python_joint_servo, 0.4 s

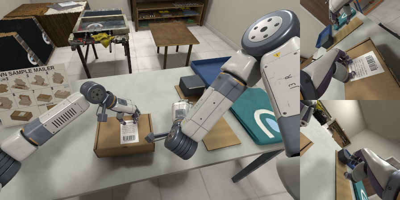R joints 105 23 -147 133 24 -106 132, 481 -226 152, 41 -44 -80, 86 -12 50, 35, tips 15 22 124, 21 72 126, 4 72 125, -12 73 122, -27 74 110. L joints 56 24 -64 89 78 -67 -33, 528 -6 99, 0 0 -100, -8 100 0, 32, tips 15 -25 124, 21 -70 125, 4 -73 126, -12 -70 122, -28 -72 110. Torso joints 729. Base. Head -12 46. Camera 130 -17 642, 68 -14 -72, -21 -98 0
right.servo_j([1.838, 0.399, -2.559, 2.317, 0.418, -1.843, 2.312])
right.gripper.move(0.035)
right.move_thumb(0.015, 0.022, 0.124)
right.move_index(0.021, 0.072, 0.126)
right.move_middle(0.004, 0.072, 0.125)
right.move_ring(-0.012, 0.073, 0.122)
right.move_little(-0.027, 0.074, 0.110)
left.servo_j([0.975, 0.427, -1.116, 1.551, 1.363, -1.164, -0.579])
left.gripper.move(0.032)
left.move_thumb(0.015, -0.025, 0.124)
left.move_index(0.021, -0.070, 0.125)
left.move_middle(0.004, -0.073, 0.126)
left.move_ring(-0.012, -0.070, 0.122)
left.move_little(-0.028, -0.072, 0.110)
torso.move(0.729)
base.move(0.000, 0.000, 0.000)
head.move(-0.209, 0.803)

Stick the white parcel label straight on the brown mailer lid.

right.servo_j([1.837, 0.400, -2.560, 2.315, 0.417, -1.841, 2.311])
right.move_middle(0.004, 0.071, 0.125)
right.move_ring(-0.012, 0.072, 0.122)
right.move_little(-0.028, 0.073, 0.110)
left.servo_j([0.943, 0.487, -1.120, 1.711, 1.322, -1.168, -0.475])
left.move_thumb(0.015, -0.023, 0.124)
left.move_middle(0.004, -0.070, 0.125)
